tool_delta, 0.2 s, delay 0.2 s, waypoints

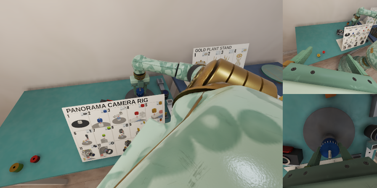R -7 549 468, 2 99 -12, 98 0 18, 53. L -543 210 -70, 23 65 72, 94 2 -33, 110. Base. Head -54 50. Camera 634, 0 77 64, 100 0 0

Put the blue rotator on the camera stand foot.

R501500509500500500492 L500500500500500500500 B500500500
